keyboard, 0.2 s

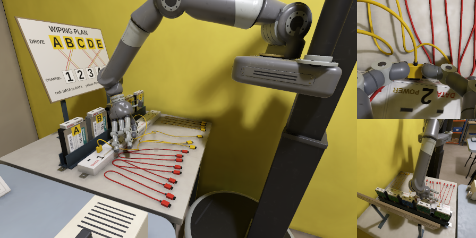R -177 408 698, 37 90 -23, -15 -19 -97, 16, tips 0 -22 158, 30 100 175, 0 17 161, -30 98 175. Base. Camera 454, 3 39 92, 100 -8 0

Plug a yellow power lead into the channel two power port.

> a8 r6 w2 i2 e3 j5 x15
